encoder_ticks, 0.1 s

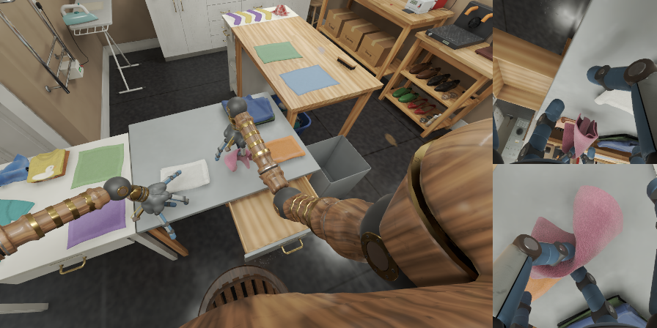R joints 6 25 -13 86 6 -110 5, 708 -203 941, 0 0 -100, 100 5 0, 2, tips 0 -13 175, 116 0 177, -12 9 174, -116 0 177. L joints 59 69 -123 105 81 -43 -65, 549 139 899, 0 -50 -87, 34 81 -47, 50, tips 0 35 179, 143 0 160, 0 -35 179, -146 0 157. Torso joints 532. Base. Head -20 56. Camera 104 -22 1764, 52 -19 -83, -34 -94 0
2113,2332,1904,3027,2113,792,2106,2,0,-13,175,116,0,177,-12,9,174,-116,0,177,2724,2834,653,3243,2970,1561,1308,50,0,35,179,143,0,160,0,-35,179,-146,0,157,532,0,0,2048,1821,2685

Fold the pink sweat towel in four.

2122,2323,1893,3046,2115,783,2058,0,0,10,158,116,0,177,0,-26,145,-116,0,177,2724,2834,653,3243,2970,1561,1309,50,0,35,179,147,0,156,0,-35,179,-146,0,157,532,0,0,2048,1823,2685
